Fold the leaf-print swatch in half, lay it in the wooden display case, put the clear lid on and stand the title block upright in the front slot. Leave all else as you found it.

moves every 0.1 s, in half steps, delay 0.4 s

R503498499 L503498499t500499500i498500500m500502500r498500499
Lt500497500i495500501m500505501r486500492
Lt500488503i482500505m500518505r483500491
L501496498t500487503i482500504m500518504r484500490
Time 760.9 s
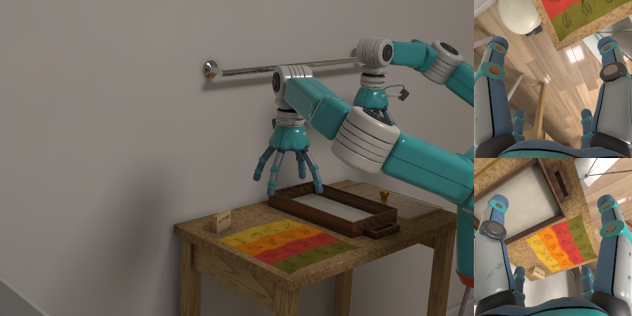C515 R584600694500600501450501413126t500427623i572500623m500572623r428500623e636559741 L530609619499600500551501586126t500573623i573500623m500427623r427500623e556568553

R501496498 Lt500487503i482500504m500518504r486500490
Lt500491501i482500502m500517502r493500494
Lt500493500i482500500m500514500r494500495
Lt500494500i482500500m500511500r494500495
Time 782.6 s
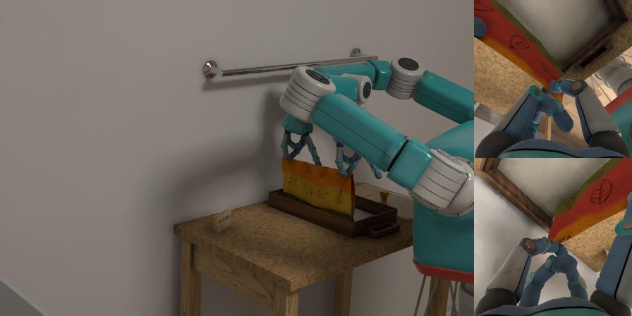C515 R540624732489599513425500434000t500500618i598500607m500511624r517500579e615571748 L573623694500600500575500566000t500502620i483500579m500491623r403500607e539564631

hold
hold
hold
hold
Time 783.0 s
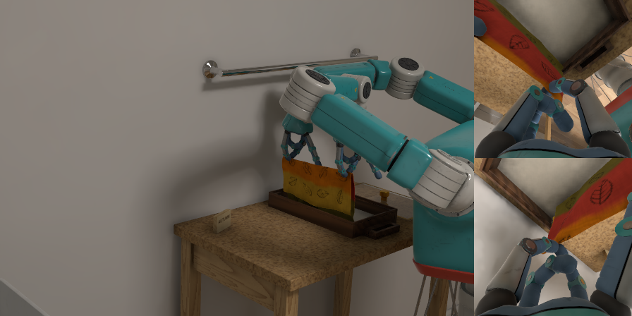C515 R540624732489599513425500434000t500500618i598500607m500511624r517500579e615571748 L573624694500600500575500566000t500502620i483500579m500491623r403500607e538564631

hold
R501514503 L501514503
R501532507 L502532508
R503542511 L503544511
R507544513501500498500 L507546513501500498500
R516546517505500496500e502514513 L516546517505500496500e499524518
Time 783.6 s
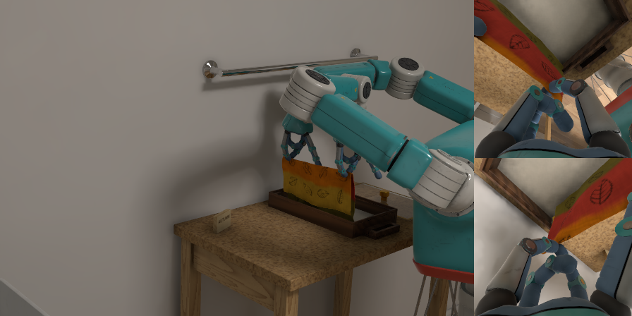C515 R540624732489599513425500434000t500500618i598500607m500511624r517500579e615571748 L573623694500600500575500566000t500502620i483500579m500491623r403500607e538564631

R525550525507502492500e506512515 L523548524507500492500e500526521
R530546528507502490500 L530548528509500491500
R533546527509500491500 L535548528510500490500
R535542528509500491500 L533542527510500490500
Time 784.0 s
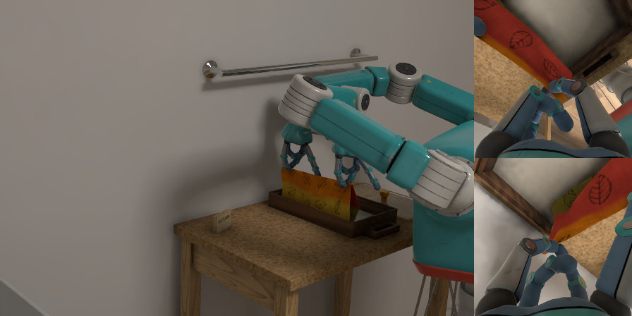C515 R541633734489599513425501434000t500500618i598500607m500511624r517500579e615575751 L573632696500600500575500566000t500502620i483500579m500491623r403500607e538569634

R535538528507502490500 L533540527509500491500
R534536530507502490500 L535538528509500491500
R534534530509500491500 L535534528507500490500
R531528523508500493500 L530528525507500492500
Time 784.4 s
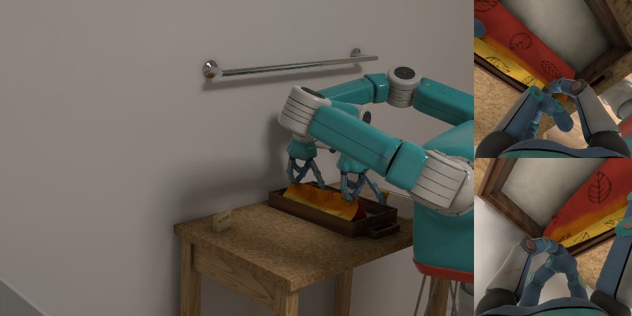C515 R547644740496598519425510435000t500500618i598500607m500511624r517500579e616578754 L579644702507600506575490566000t500502620i483500579m500491623r403500607e538575639

R524522518506502494500 L524520520505500496500
R513510509 L513510509504500497500
hold
hold
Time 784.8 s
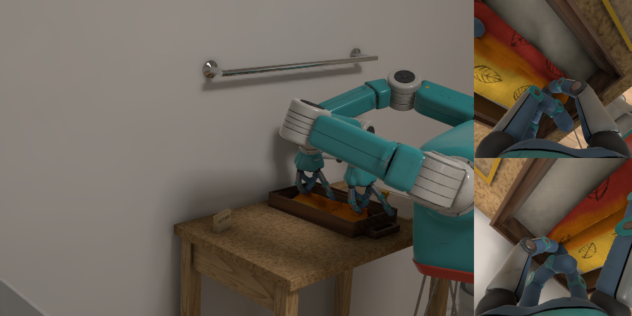C515 R554653747503597525425519436000t500500619i598500607m500511624r517500579e618581758 L587652709514598512574481565000t500502620i483500579m500491623r403500607e540583645

hold
Rt500495502m500504500
Rt500487503
Rm500505500
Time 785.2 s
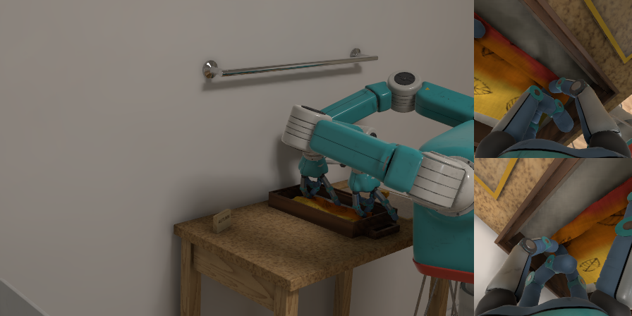C515 R558656750506596528425522437000t500500619i598500607m500510624r517500579e619582759 L590656712517597515573477565000t500502620i483500579m500491623r403500607e541586647

Rt500487502
Rt500490500
hold
Rt500497499
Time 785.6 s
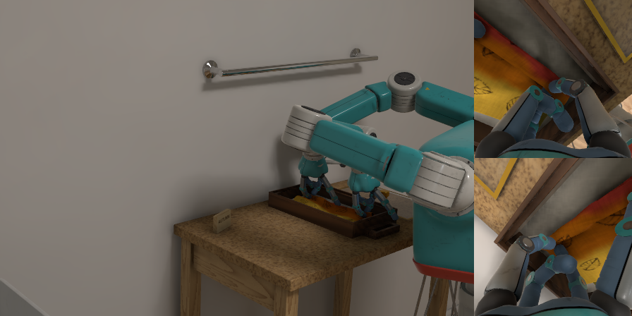C515 R558656750506596528425522437007t500492621i598500607m500512623r517500579e619582759 L590656712517597515573477565000t500502620i483500579m500491623r403500607e541586647

Rt500500499
hold
Rt500499500
hold
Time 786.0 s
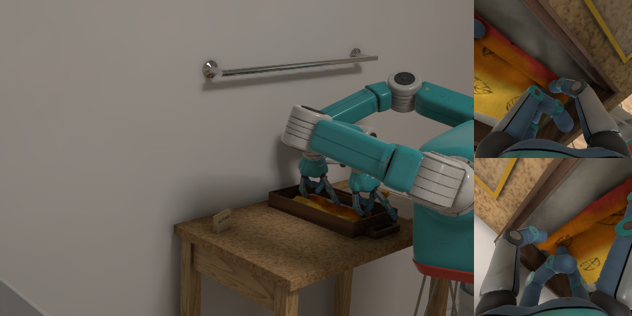C515 R558656750506596528425522437021t500481621i598500607m500515623r517500579e619582759 L590656712517597515573477564000t500502620i483500579m500491623r403500607e541586647

Rt500498502
Rt500498502 Lt500505501m500494500
Rt500498502 Lt500513502
Rt500498501 Lm500495500
Lt500513502
Lt500508500
Lt500504499
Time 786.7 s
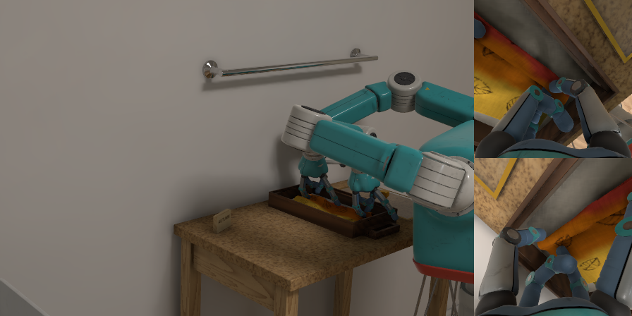C515 R558656750506596528425522437023t500479622i598500607m500515623r517500579e619582759 L590656712517597515573477565001t500504620i483500579m500489623r403500607e541586647

hold
hold
Lt500501500
hold
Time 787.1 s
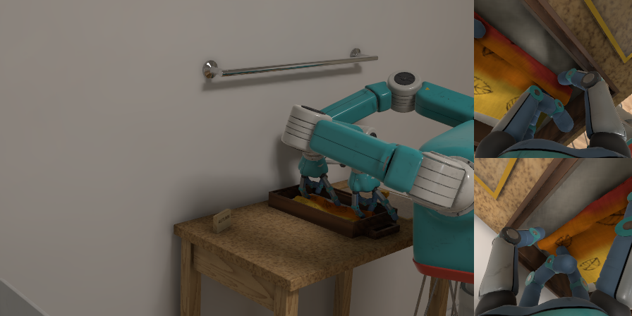C515 R558656750506596528425522437024t500477623i598500607m500515623r517500579e619582759 L590656712517597515573477564020t500518622i483500579m500485623r403500607e541586647

Lt500502501
hold
Lt500502501
R502496501e499494497 L503496499
R504484502496498503500 L504486500498500504500t500502501
R504470502493498505500 L505472503494500506500t500502501
R507458504490500506500 L507458504493500510500
R507452504489500508500 L507450504492500511500
R508456502489500508500 L508456502491500509500
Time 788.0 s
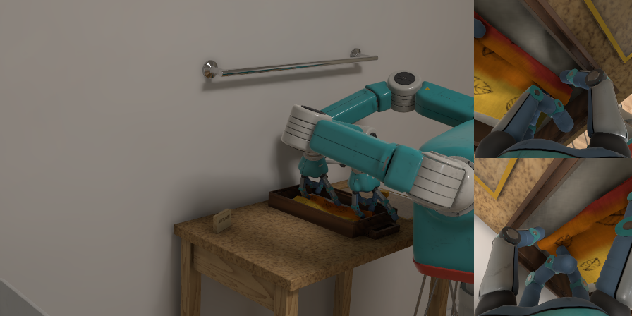C515 R558656750506596528425522437024t500477623i598500607m500515623r517500579e619581759 L590655712517597515573477565023t500521622i483500579m500485623r403500607e541586647

R506468501493500505500 L508470502494500506500
R502482501 L504484502
hold
L501496498
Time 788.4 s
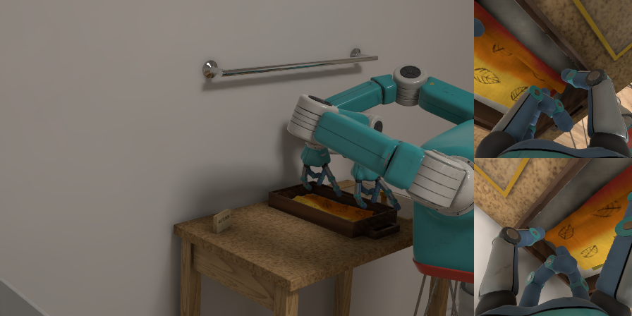C515 R558648750501598521425514435024t500477623i598500607m500515623r517500579e623577763 L591648712510599510574486565025t500523623i483500579m500485623r403500607e545580650

hold
R503496499t500489500i473500515m500513500r491500518 L498496499t500511500i509500518m500487500r526500515
R512494499498496499500t500487500i440500518m500521500r454500543 L481496494499502502500t500513500i546500542m500479500r559500517
R523494503496490498500r455500540 L460494490497506501500t500511500i545500539
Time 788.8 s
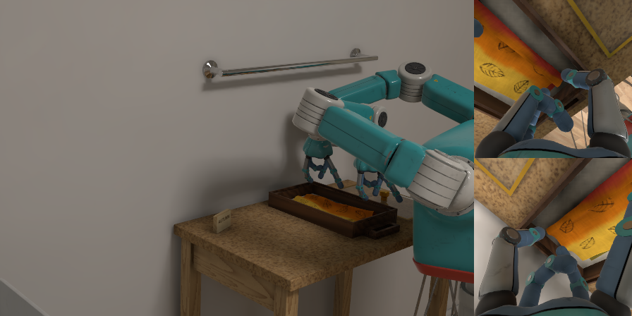C515 R559644751499598518425511435024t500477623i598500607m500515623r517500579e626576765 L591644713508599507575489566025t500523623i483500579m500485623r403500607e547577651

R536492506496484500500i459500503r461500525 L436492484497508501500i539500525r541500503
R547490505496480500500r474500508e544482528 L414490478499510502500i526500509
R553490506496478500500 L405488474498514504500r507500499
R555488507496476498500 L401488474498514504500
R556490510495476497500r496500501 L400488475498514504500i504500501
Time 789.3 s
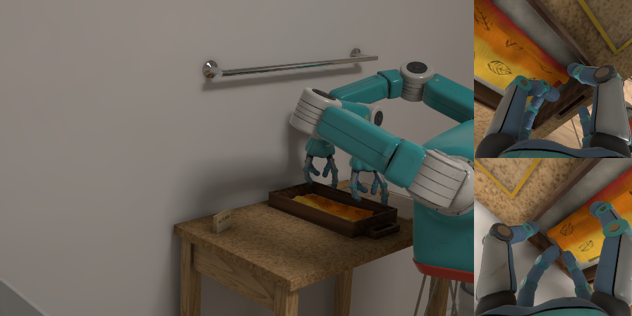C515 R561644751499599516427510432051t500466623i553500625m500530624r491500615e628575767 L587643711508600506576490564051t500534623i509500614m500470623r447500625e545577649

R555492507495476497500 L401490474498514504500
R555494507495476497500 L401490474498514504500e478500456
R555494507495478497500 L402492475498514504500
R557496508495478497500 L400494475498514504500
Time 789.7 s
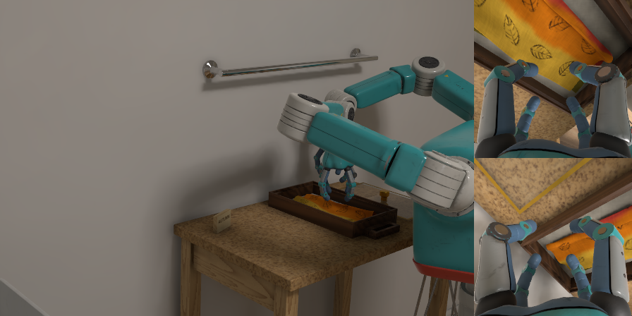C515 R572642753496599513440508421058t500464623i536500623m500536623r466500623e638572774 L567642706506600504582492557058t500536623i534500623m500464623r464500623e536578638

R555498507495476497500 L398496474498514504500
R554500509495476497500 L399496473498514504500
R554502509495478497500 L402500475500514504500
R555502507497476496500e551496511 L400500475500512504500
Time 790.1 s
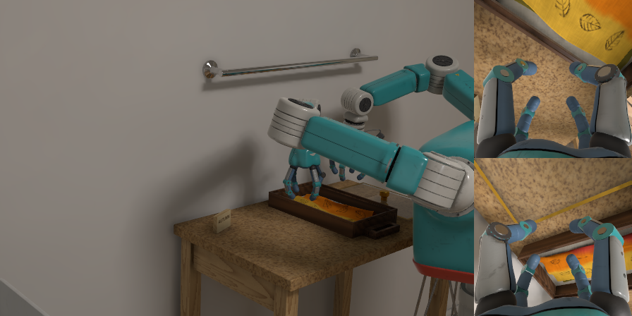C515 R584642754496600508455506411058t500464623i536500623m500536623r465500623e650572779 L544640701505600502588495548058t500536623i535500623m500464623r464500623e531579629

R555502507497476496500 L402502475498512504500
R551502507496478495500 L407502475498514504500
R548504508496480495500 L414502478500514504500
R538502505496484498500 L433500482500510504500
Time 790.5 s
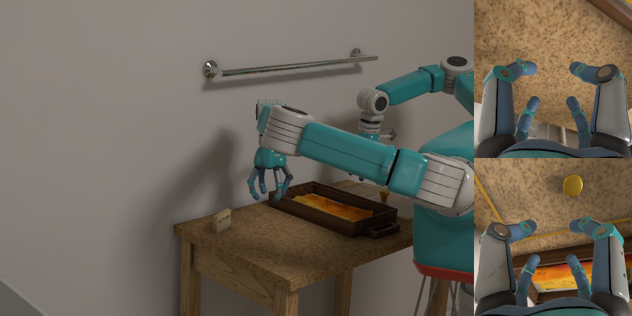C515 R596642756497600504472503404058t500464623i536500623m500536623r465500623e662573783 L522640696503600501592497539058t500536623i535500623m500464623r464500623e528582624

R526500503498490499500 L457498488499506502500
R513498500 L479496493
R504498500500498500500
hold
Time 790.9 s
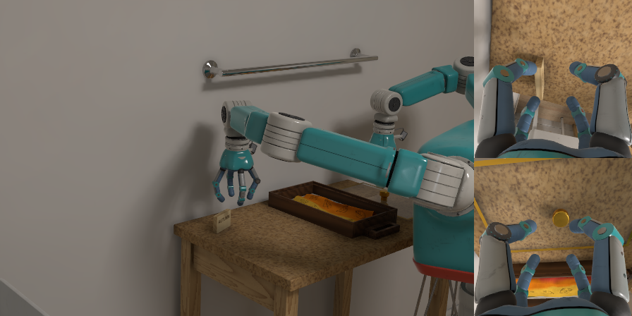C515 R608643758500600501489501401058t500464623i536500623m500536623r465500623e672573785 L500641690501600500596499530058t500536623i535500623m500464623r464500623e528586624

hold
R504516497t500504500i496500500m500495500r504500500 L501508498t500496500i495500500m500504500r504500500
R505534496t500505500i495500500r505500500 L501522498501500503500t500495500m500505500r505500500
R505542496i495500500m500494500r505500500 L504532497502498501500i495500500m500505500r505500500
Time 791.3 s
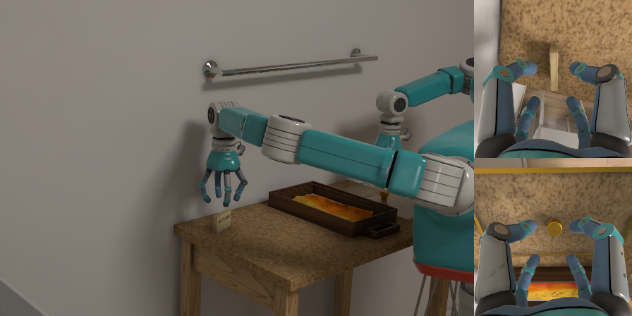C515 R611644758500600500494500400058t500464623i536500623m500536623r464500623e676573786 L494642689500600499596500527058t500536623i535500623m500464623r464500623e528587625

R504542497t500505500i495500500m500494500r505500500 L504536497t500495500i495500500m500505500r505500500
R504536497t500505500i495500500m500494500r505500500 L501532498t500495500i495500500m500505500r505500500
R503526499500498500500t500505500i495500500m500494500r505500500 L503526499t500495500i495500500m500505500r505500500
R501512498t500505500i495500500m500494500r505500500 L503512499t500495500i495500500m500505500r505500500
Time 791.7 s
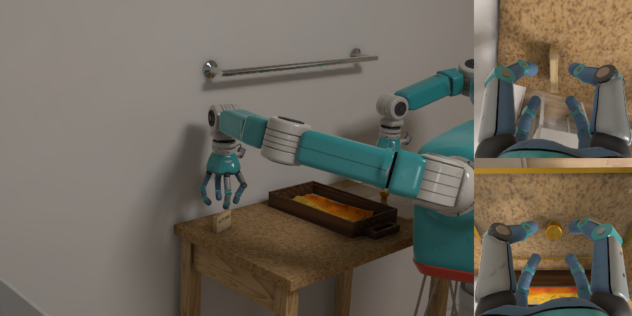C515 R611648758500600500494500400053t500467623i533500623m500533623r467500623e675575786 L494644689499600500596501527053t500533623i533500623m500467623r466500623e528588625

R501502498t500505500i495500500m500494500r505500500 Lt500495500i495500500m500505500r505500500
Rt500505500i495500500m500494500r505500500 Lt500495500i495500500m500505500r505500500
Rt500505500i495500500m500494500r505500500 Lt500495500i494500500m500505500r505500500
Rt500505500i495500500m500494500r505500500 Lt500495500i494500500m500505500r505500500
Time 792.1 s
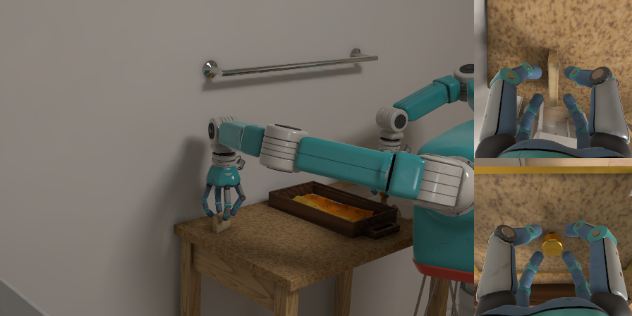C515 R612656758500600500494500400040t500473623i528500623m500527623r472500623e673579787 L495652689500600500596500528042t500527623i527500623m500472623r472500623e527592624

Rt500505500i495500500m500494500r505500500 Lt500495500i494500500m500505500r505500500
Rt500505500i495500500m500499499r503500500 Lt500495500i494500500m500505500r505500500
Rt500499500i495500500r500500499 Lt500495500i494500500m500505500r505500500
Ri495500500r500500499 Lt500497500i496500500m500505500r506500500
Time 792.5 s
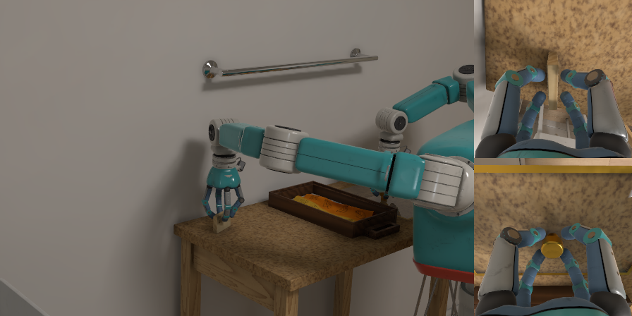C515 R612657758500600500495500400028t500479623i522500623m500520624r478500623e673579787 L495652689500600500596500528031t500521623i522500623m500478623r477500623e527592624

Rt500507497i492500496m500488495r511500496 Lt500501500i499500499m500506500r506500500
Rt500519491i477500486m500473486r526500487 Lt500494497i489500495m500509496r508500496
Rt500523487i471500479m500467479r532500480 L500498500t500482490i474500484m500523485r523500485
Ri472500480 Lt500473482i463500471m500534472r534500472
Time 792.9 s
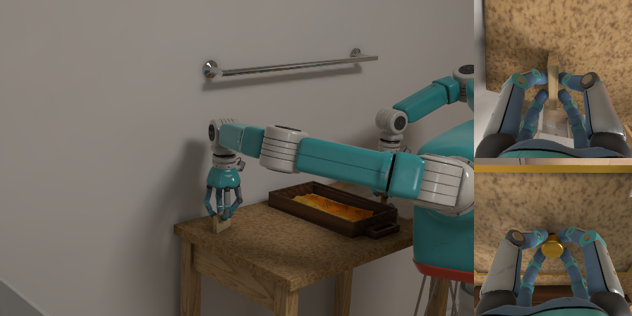C515 R612657758500600500495500400025t500482624i518500624m500520624r479500624e673579787 L495652688500600500596500528020t500516623i516500624m500483623r483500623e527592624

Ri472500481m500469480 Lt500472479i462500467m500536468r536500468
R503494499r530500481 L503496499t500473480m500535470r536500469
R500478500 L504486497m500535469
R500456500t500522487i471500480m500468478r532500479e508474493 L506474497t500474481
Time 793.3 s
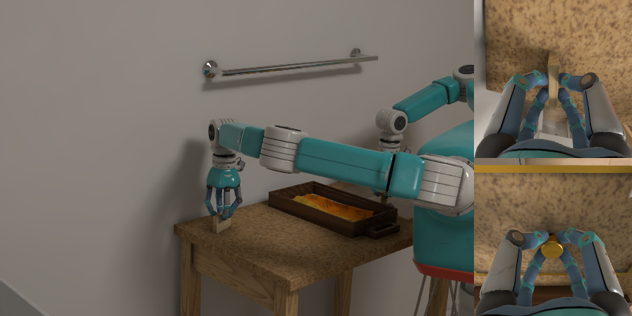C515 R612657758500600500495500400021t500483623i516500623m500518623r481500623e673579787 L494652689500600500596500528016t500515623i514500623m500486623r485500623e527592624

R499432497t500525484i468500476m500465474r535500475 L509460496499502502500
R495418493t500527482i465500472m500462470r538500471 L518454492500504500500
R472432476t500528480i464500470m500461468r539500469 L544462483500508500500
R445456454 L569476474500514500500e492466448
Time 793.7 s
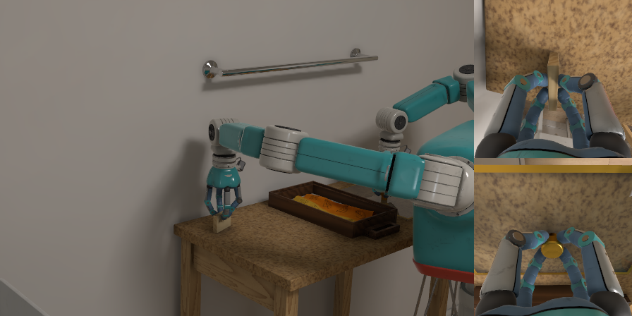C515 R612655758500600500495500400021t500483623i515500622m500517623r481500623e673579787 L495651689500600500596500528013t500513622i513500623m500486623r486500623e527592624

R428478440 L584488466501518498500
R422490435500502500500 L593494462501520498500
R422494435 L595496463500520500500
R423496436e406496460 L594496464498520499500
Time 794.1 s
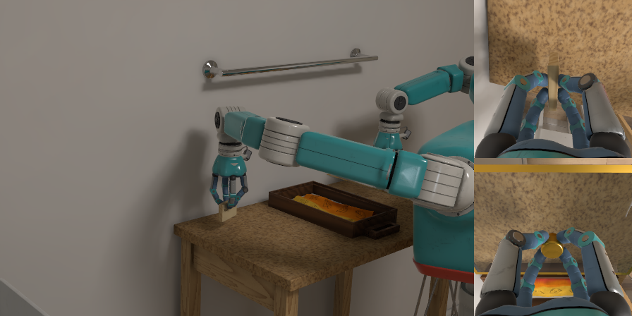C515 R609641755500600499495500400020t500484623i515500622m500517623r482500623e673572785 L500643687499600500597501524014t500513622i513500623m500486623r486500623e526586619

R427498438e411496454 L591496465499518497500
R431500442 L583496468501516498500
R437504448 L575494470500512500500
R443506453 L566494474498510499500
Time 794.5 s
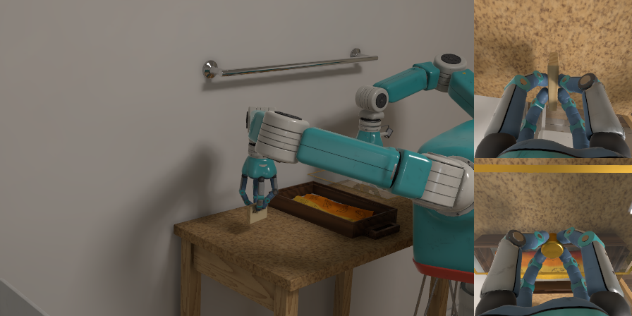C515 R592639742501600500494500400020t500484622i515500622m500517623r482500623e652571780 L519642679499600501599501510013t500513622i513500623m500486623r486500623e525581607

R456504463i465500471m501461468 L553496478498508499500
R469502474 L538496484500506500500
R484498487 L523496492
L508496498
